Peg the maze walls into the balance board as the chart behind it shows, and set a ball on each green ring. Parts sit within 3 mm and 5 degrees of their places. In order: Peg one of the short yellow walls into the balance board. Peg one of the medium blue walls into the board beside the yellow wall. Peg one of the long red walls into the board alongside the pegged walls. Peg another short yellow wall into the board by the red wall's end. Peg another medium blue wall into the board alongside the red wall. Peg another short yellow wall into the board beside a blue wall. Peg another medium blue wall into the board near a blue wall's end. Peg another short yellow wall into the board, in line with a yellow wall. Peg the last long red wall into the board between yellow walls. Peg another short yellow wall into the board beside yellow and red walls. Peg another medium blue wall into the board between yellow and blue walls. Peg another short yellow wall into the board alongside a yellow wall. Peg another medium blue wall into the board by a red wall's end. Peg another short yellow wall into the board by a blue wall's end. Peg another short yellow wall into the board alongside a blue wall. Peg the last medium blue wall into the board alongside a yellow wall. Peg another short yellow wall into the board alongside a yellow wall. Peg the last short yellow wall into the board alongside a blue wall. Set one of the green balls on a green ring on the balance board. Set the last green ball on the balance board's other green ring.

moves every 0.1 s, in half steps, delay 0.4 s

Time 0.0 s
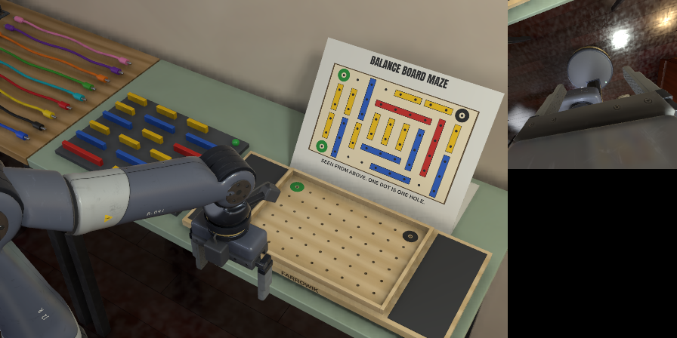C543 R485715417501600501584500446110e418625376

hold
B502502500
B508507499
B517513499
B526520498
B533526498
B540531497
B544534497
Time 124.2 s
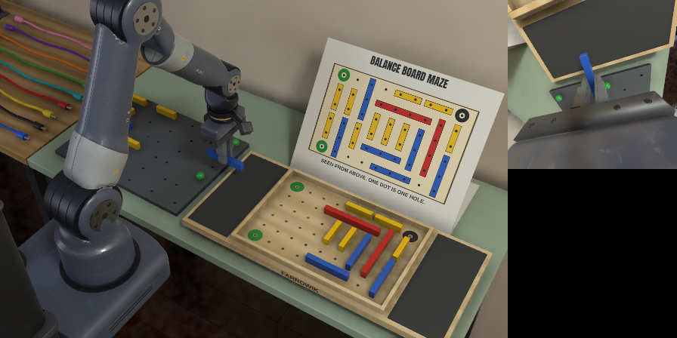C543 R479759538499600500443500418011e442636498

R569500416
R569498416
R569498419
R569500419500498500500
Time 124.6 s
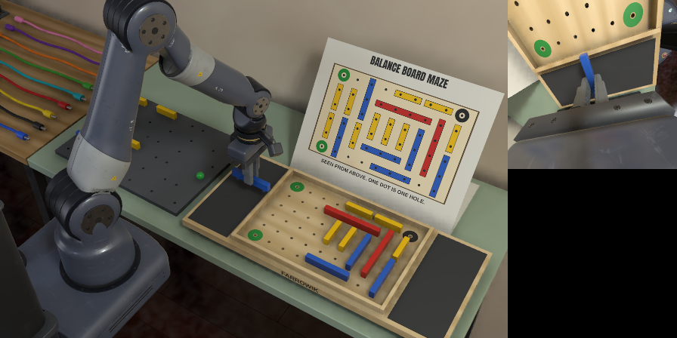C543 R494759520500600500443500418011e449636490

R569500419
R572500416
R565500423
R552504439
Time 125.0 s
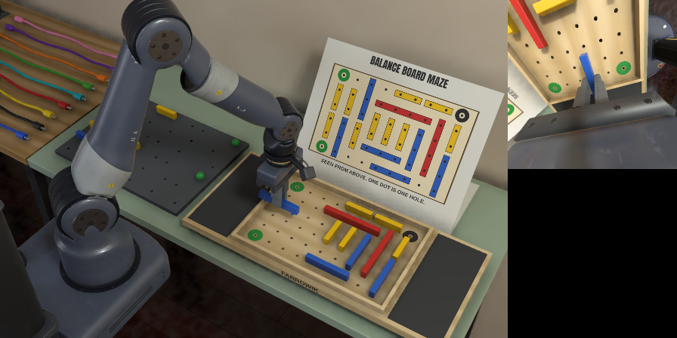C543 R510759502500600500443500418011e457637482

R539508452
R527510467
R514508483
R506504494
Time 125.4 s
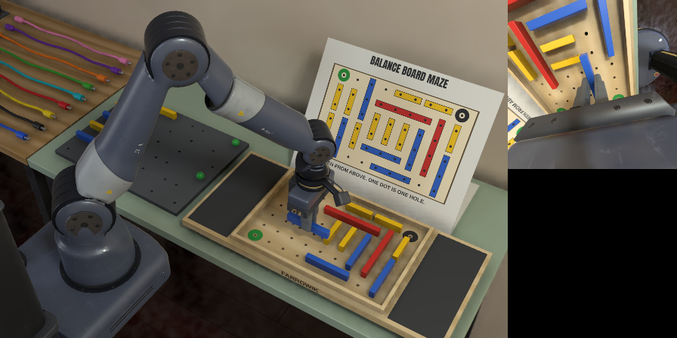C543 R523759486500600500444500417011e465641475

hold
hold
hold
hold
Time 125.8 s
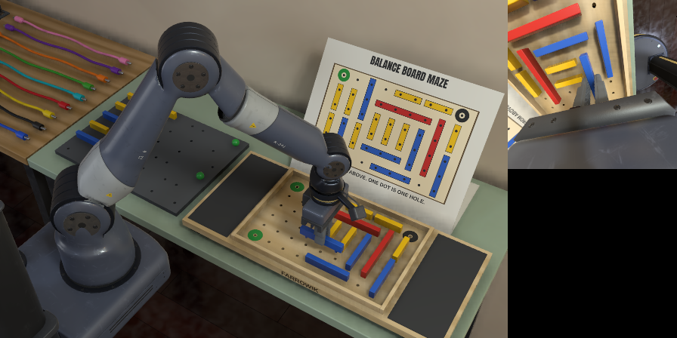C543 R530761478500600500444500417011e470644471

hold
R496498501
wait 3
R500514500
R500528500
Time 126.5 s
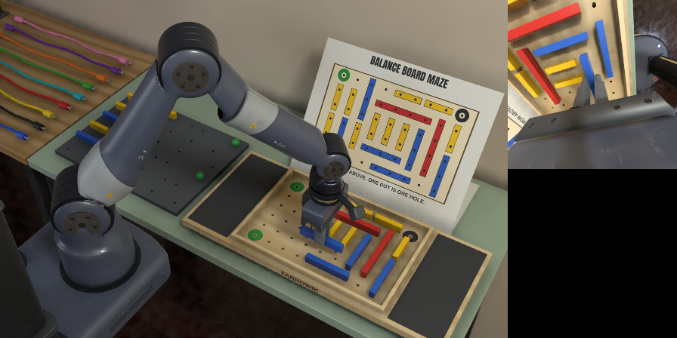C543 R529761478500600500444500417011e470644471

R499530501
R499524501
R499522499
R499520499
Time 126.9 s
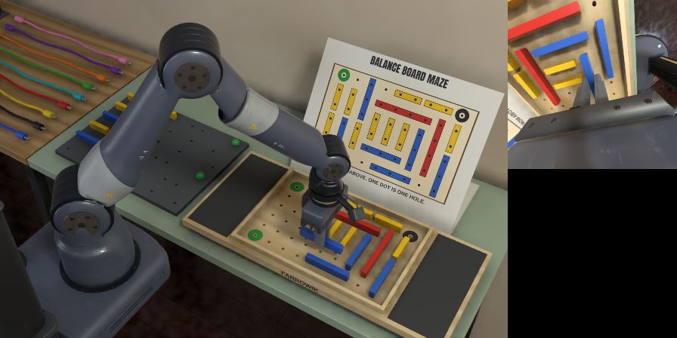C543 R529764478500600500444500417011e470645472

hold
hold
R497502500500500500510
R497502500500500500508
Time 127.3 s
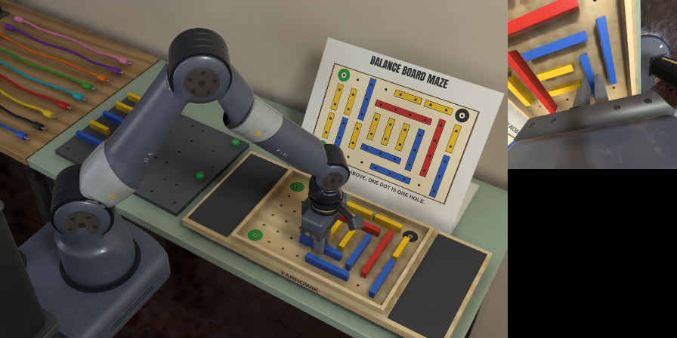C543 R529769478500600500444500417011e474647472

hold
hold
R500494500
R500476500
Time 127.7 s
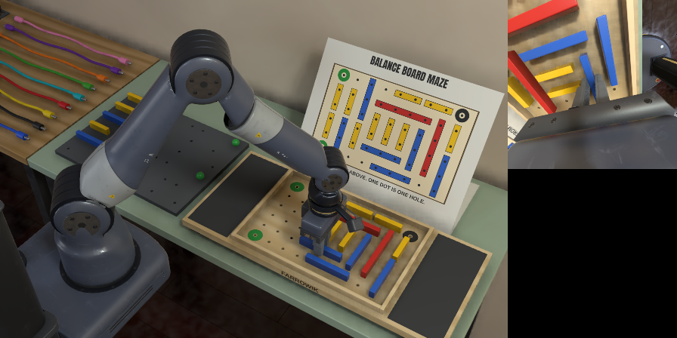C543 R529770478500600500444500417013e474648472

R496458501
R480460514
R461472531500500500507
R444484548
R432494557
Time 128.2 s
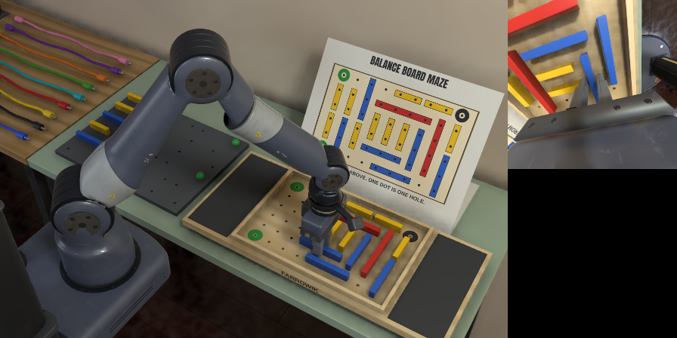C543 R529768478500600500444500417019e473647472

R424498563
R421498565
R420498567
R417500570
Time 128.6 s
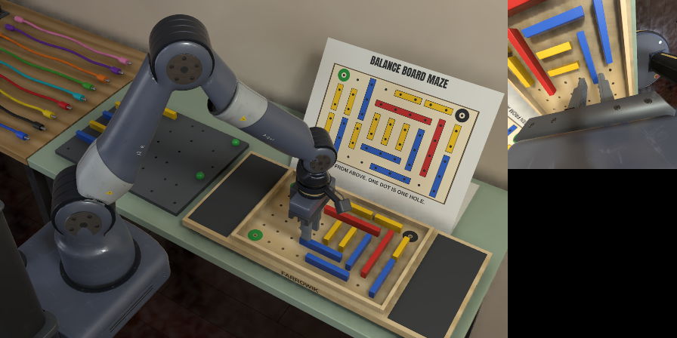C543 R522762485500600500444500417026e465641475

R418500568
R418500568
R420498567
R420498567500502500500
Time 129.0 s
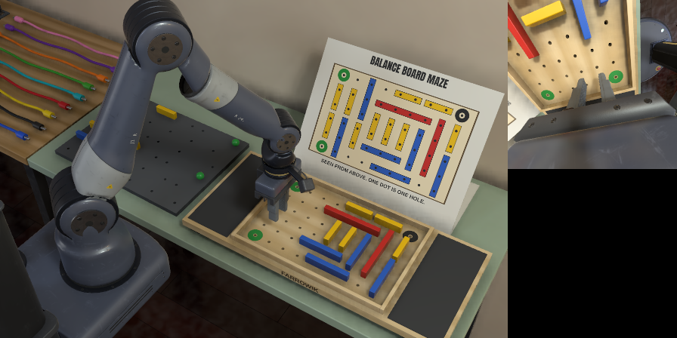C543 R505762499500600500444500417026e456637481

R420500567
R421500565
R421500568
R421500568
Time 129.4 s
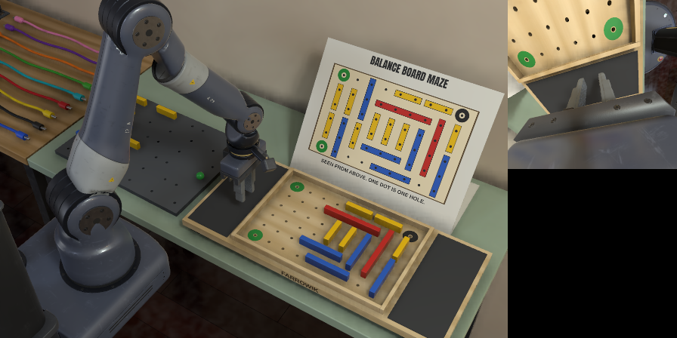C543 R487762515500600500444500417026e447634487

R420500570
R420498570
R420498570
R421500568
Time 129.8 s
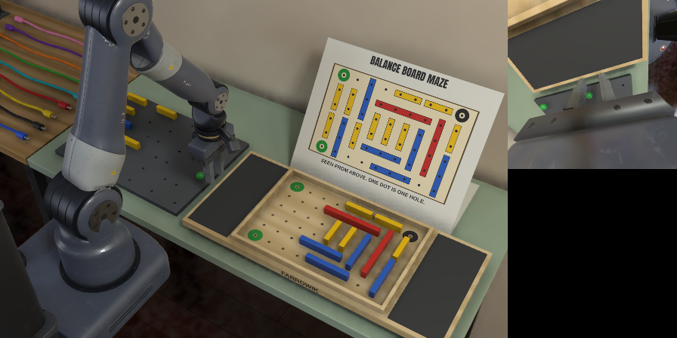C543 R469762530501600499443500418026e439633494

R423500567
R421500568
R421500568
R421500568500502500500
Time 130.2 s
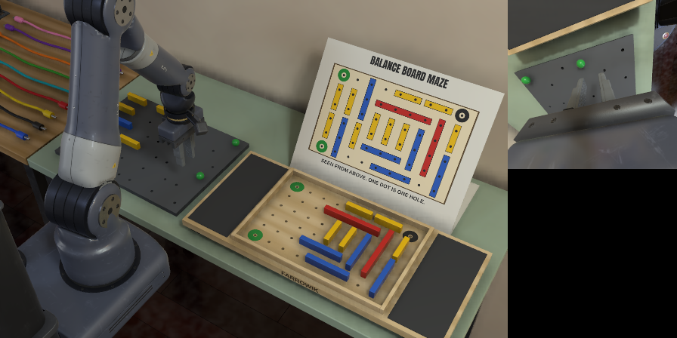C543 R453762543500600499443500418026e431634501

R424504568
R423510567
R437518555
R451524541
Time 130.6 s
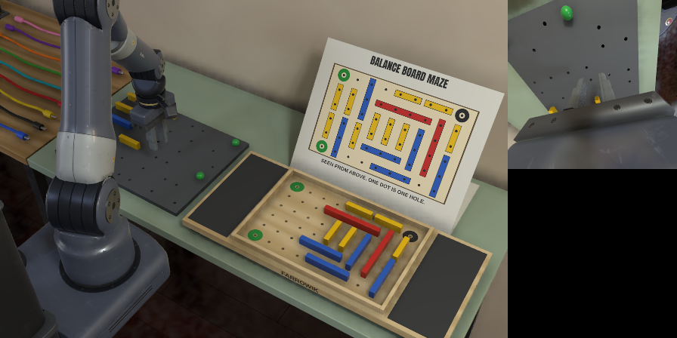C543 R433762560500600499443500418026e423637509

R470528524503500500500
R486526511
R496514504501500501500
hold
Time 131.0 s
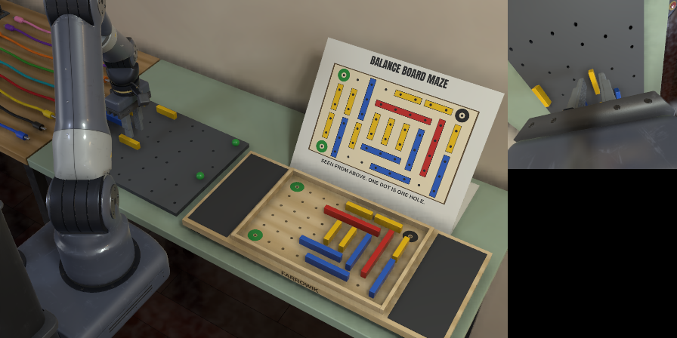C543 R418764573501600499442499418026e415643519

hold
hold
hold
R503498497
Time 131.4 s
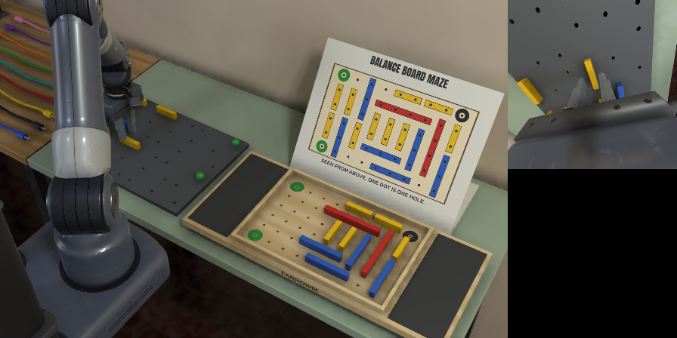C543 R412770578500600500442500418026e413647524

R504498496
hold
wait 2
R500514497
R500530497
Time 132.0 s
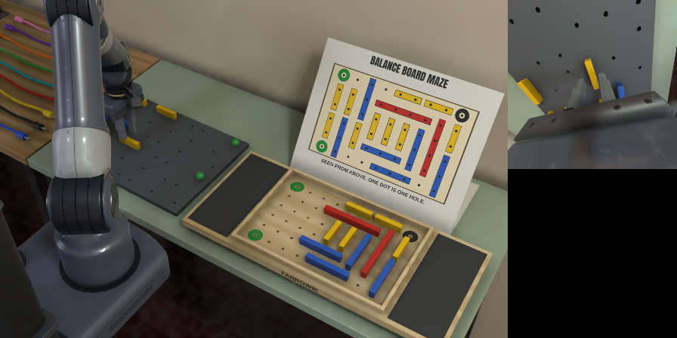C543 R412769578500600500442500418026e413647524

R500532497
R501524499
R501512499
hold
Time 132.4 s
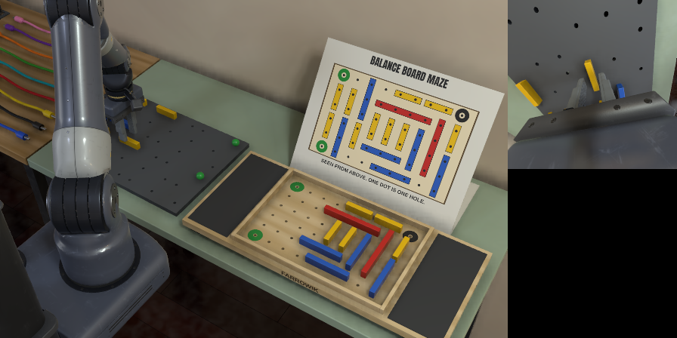C543 R412772578500600500442500418026e413647524

hold
R500498497500500500474
hold
hold
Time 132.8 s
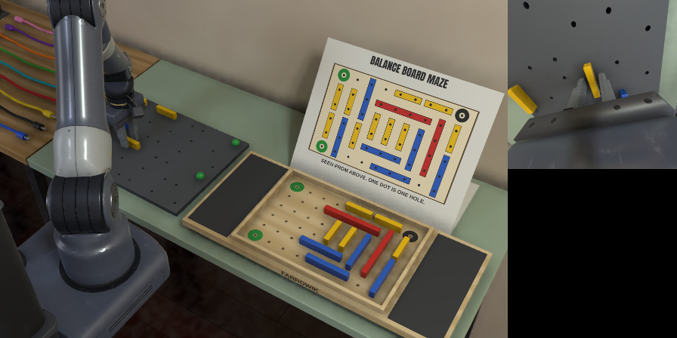C543 R412776578500600500442500418026e413650528

hold
hold
hold
R503490497
R501474499
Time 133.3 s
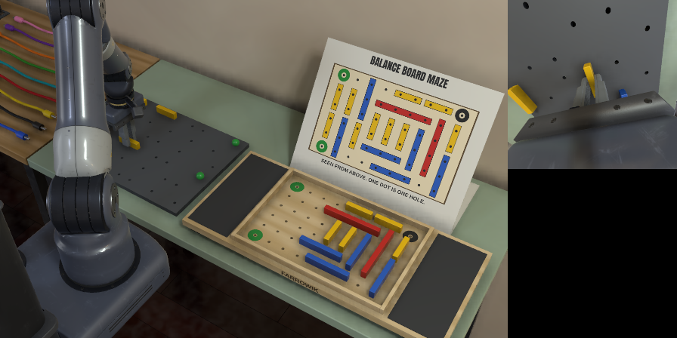C543 R412776578500600500442500418011e413650528

R506456494500496500500
R513444490500490500500
R530442479500482500500
R551446463500474500500
R570458449500470500500
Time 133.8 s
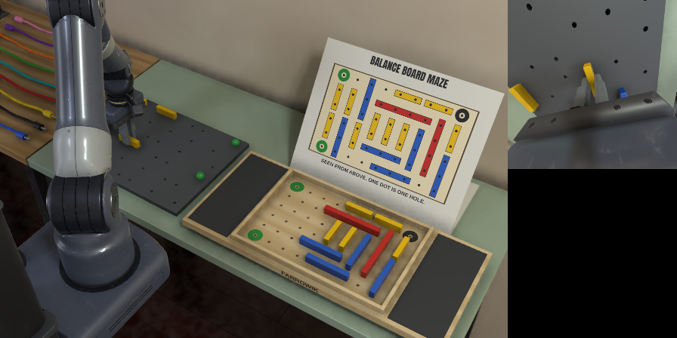C543 R412774578500600500442500418011e413649526

R582478440500470500500
R589492436499468501500
R589498436499468501500
R589498436500468500500
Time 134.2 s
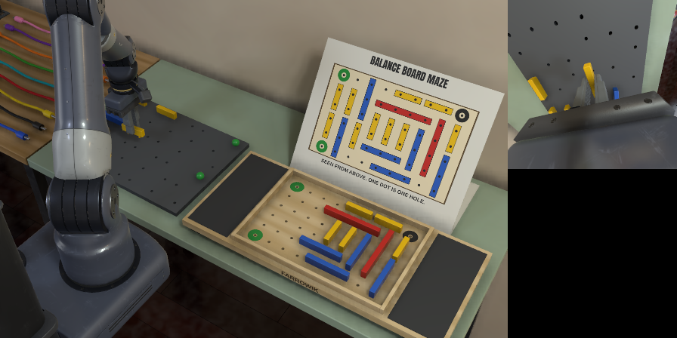C543 R417763575500600500451500413011e417641516

R590498434500468500500
R590500434499468499500
R590500434499468499500
R589498436500468500500
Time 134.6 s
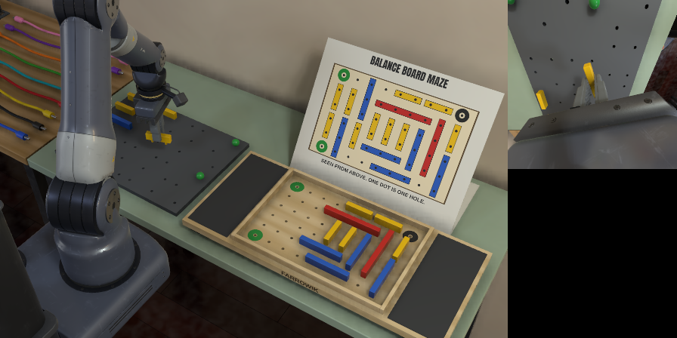C543 R435759562499600500473500404011e425636507

R590500434500468500500
R589500436501468499500
R590500437500468497500
R590500437499468499500
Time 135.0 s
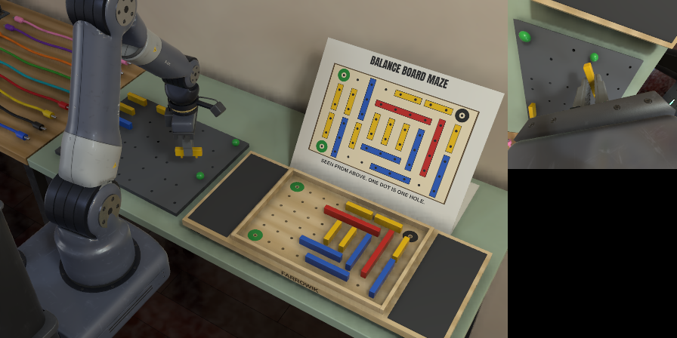C543 R457759546500600500500500400011e433634500

R589500439500468500500
R592500436500466500500
R590500434499466499500
R590500437499468499500
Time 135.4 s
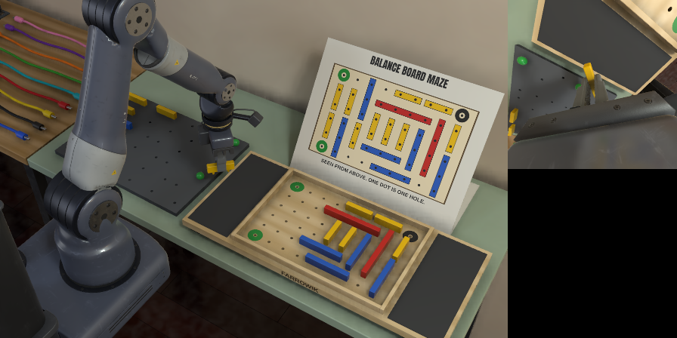C543 R475759534500600501521501402011e442634494

R590498437500468500500
R592500436500468500500
R590500437499468499500
R582502443499468499500
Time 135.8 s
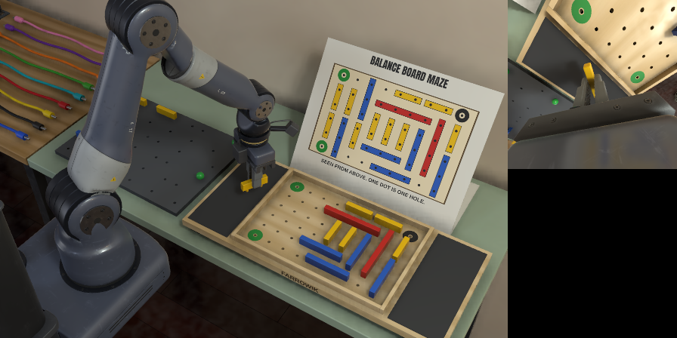C543 R497759518500600500548500412011e451636488

R569504450500468500500
R551506463501472499500
R534510474501478499500
R520510486499486499500
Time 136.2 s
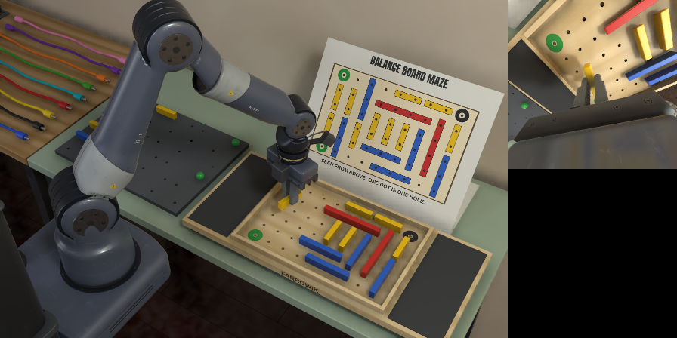C543 R517759504500600500567500426011e462641483

hold
hold
hold
hold
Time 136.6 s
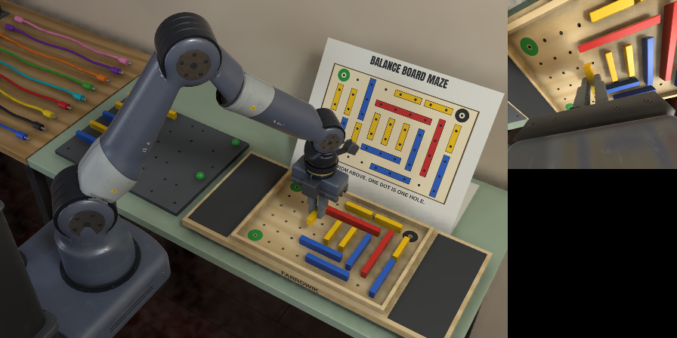C543 R529761495500600501581501442011e469645479

hold
hold
R497500500
hold
R497498500
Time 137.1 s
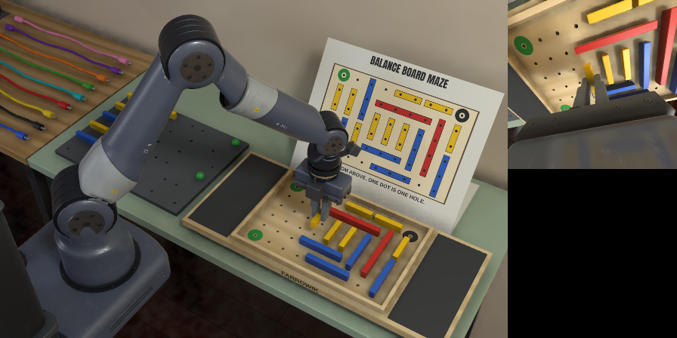C543 R530761495500600500583500444011e470646479

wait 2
R499514501
R499528501
R499530499
R499524499
R499522499
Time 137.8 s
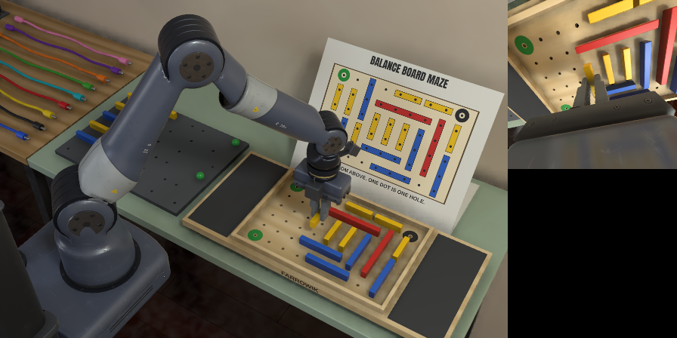C543 R529761495500600500583500444011e470645480

R499520499
R499512499
hold
hold
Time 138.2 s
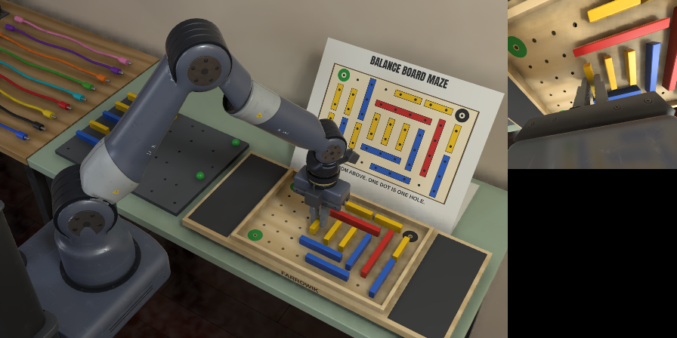C543 R529767495500600500582500443011e473648480

R500500500500500500500
hold
hold
hold
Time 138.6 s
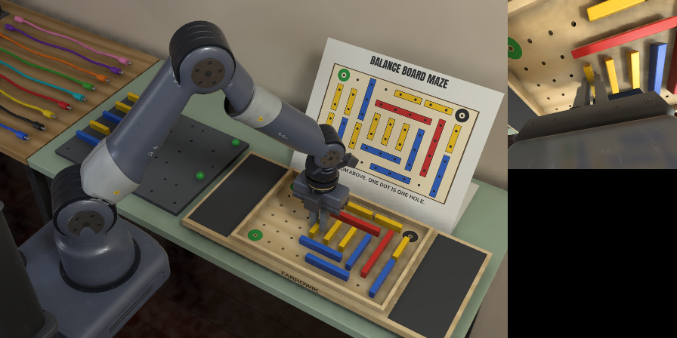C543 R529770495501600500582499443011e474649481

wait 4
R500500500500500500510
R500500500500500500508
hold
hold
R499492499
R499474499
R494460503
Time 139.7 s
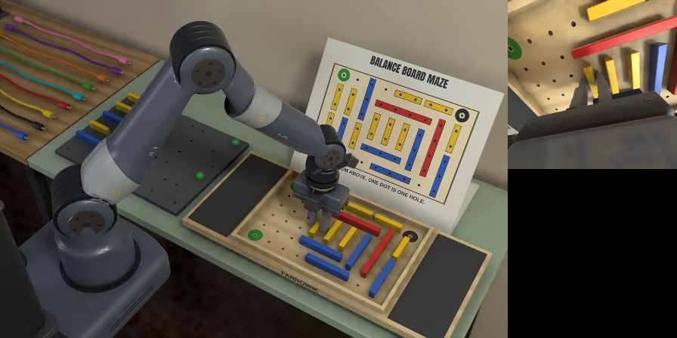C543 R530770495501600500583500443019e474649481

R475462514500506500500
R453476527499514501507
R434488539499520501500
R421494546500524500500
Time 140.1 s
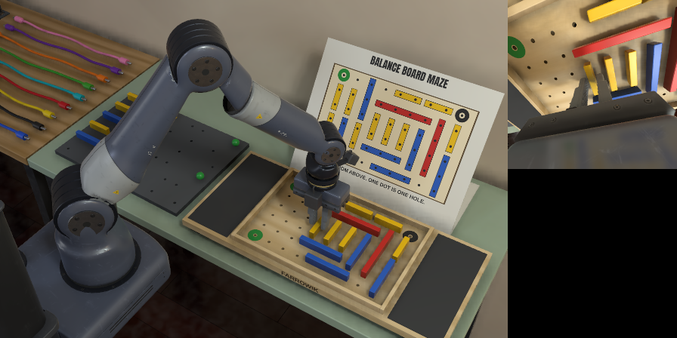C543 R529766495501600500583499443019e473648480

R414496550500526500500
R410498551500528500500
R407500554500528500500
R407500554501528501500
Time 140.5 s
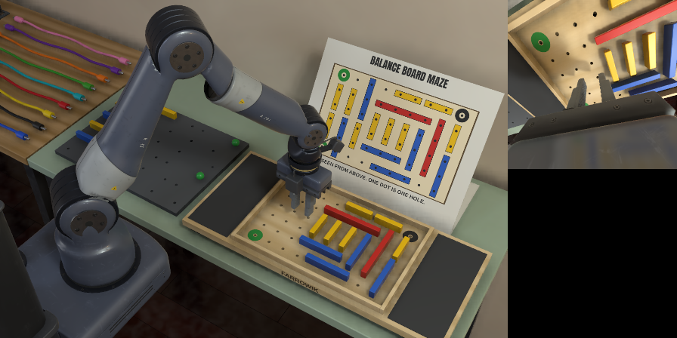C543 R518762502500600500575500434026e465643482

R407500554501528501500
R407498554500528500500
R408498553500528500500
R408500553501528501500
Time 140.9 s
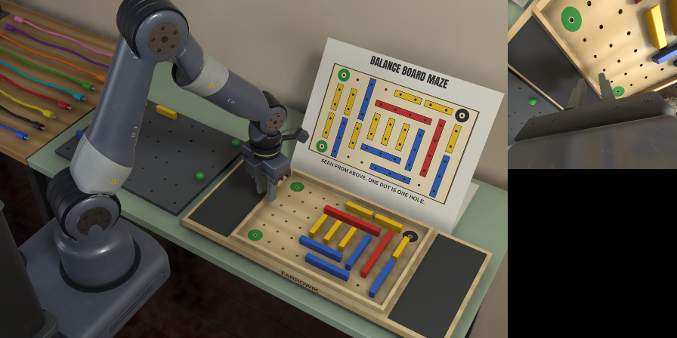C543 R498762514500600499560499420026e454638487

R410500554501528501500
R411500553500526500500
R410500554500528500500
R410498554501528501500
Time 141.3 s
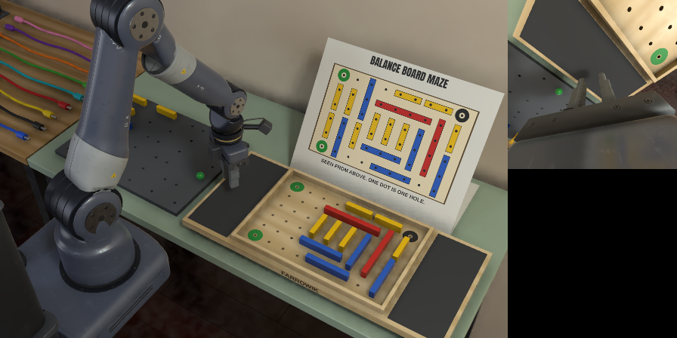C543 R480762524501600499544499410026e444634492

R410498554501528501500
R410500554500528500500
R408500556500528500500
R410500557503528500500
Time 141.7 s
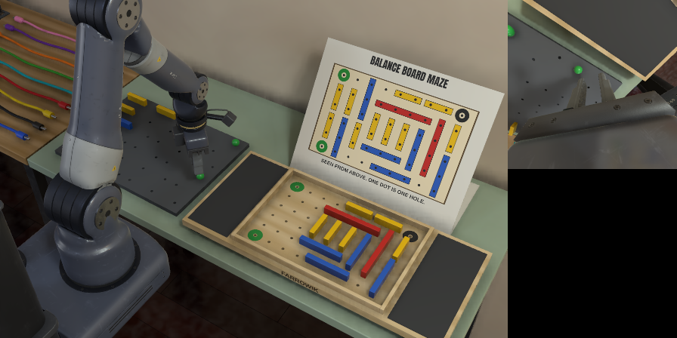C543 R460762536501600499524499403026e435634497

R410500554501528501500
R410500554501526501500
R410500557501528501500
R410498557501528501500
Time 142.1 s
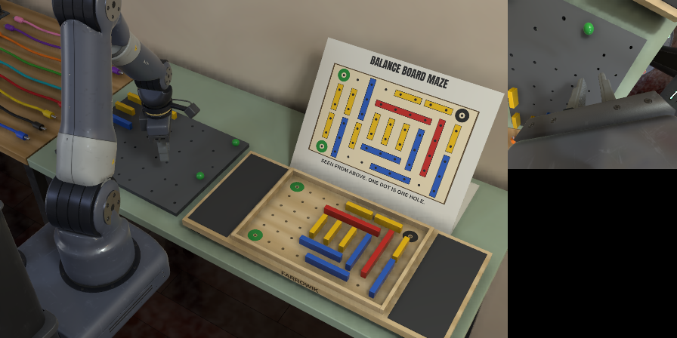C543 R438762550501600499501499400026e426634502

R410500554500528500500
R410500554500528500500
R410504554501528501500
R417510550501528501500
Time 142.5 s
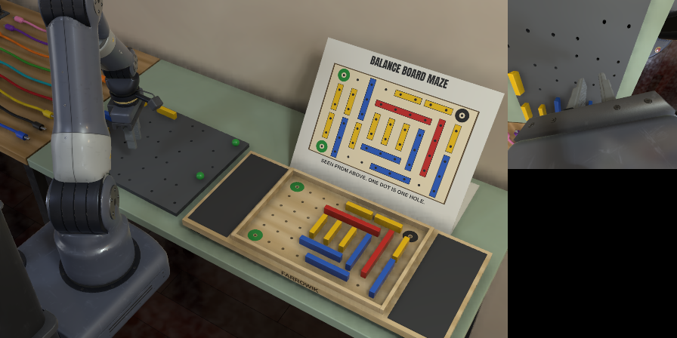C543 R420762561501600500483500402026e417637509

R431520541501526501500
R446526531501526501500
R469526517500522500500
R486524509500514500500
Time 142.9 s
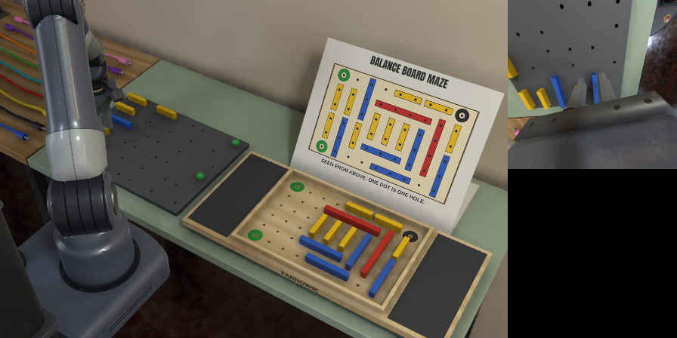C543 R397763574500600500460500409026e407642517

R497514503501506501500
hold
R500498497
hold
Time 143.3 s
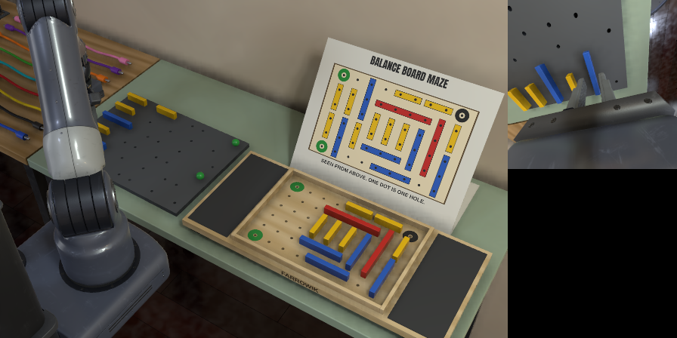C543 R387768581500600499444500417026e401648524

hold
hold
R503498497
R504498496
hold
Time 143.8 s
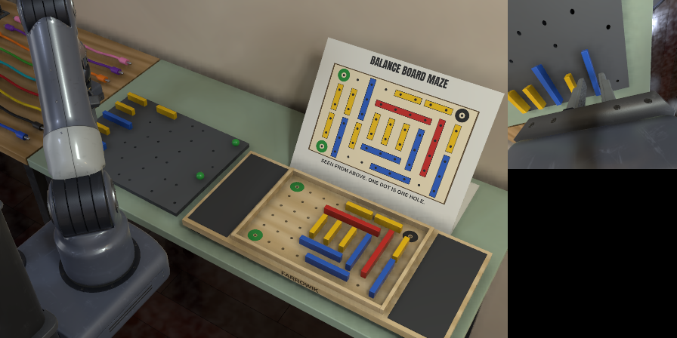C543 R386770581500600500443500418026e400649525

R501498499
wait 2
R501510499
R500524497
R499530499
R499528499
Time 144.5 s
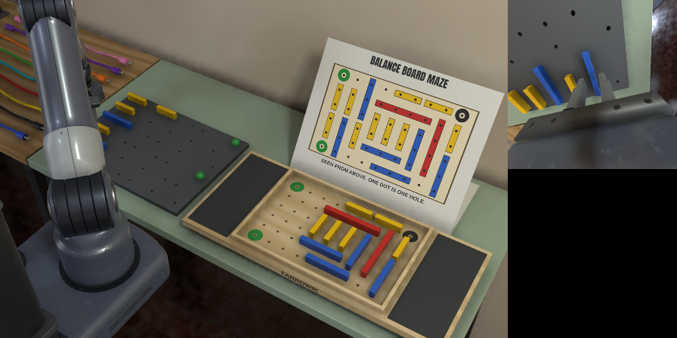C543 R387769581500600500443500418026e400649525

R501518499
hold
hold
R500498497501502499474
